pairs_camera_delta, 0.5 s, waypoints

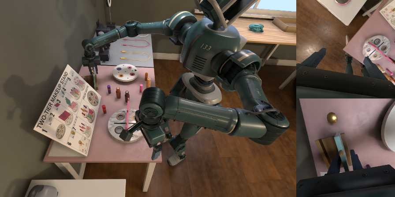R -383 -186 1132, -7 66 75, 96 -16 24, 28. L -5 149 557, -8 67 74, -45 -69 57, 110. Base. Camera 836, 8 -67 -74

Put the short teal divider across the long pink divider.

R: position x=+0 y=+0 z=+0 grip=-28 | L: position x=+0 y=+0 z=+0 | base forward=+0 left=+0 turn_left=+0.0
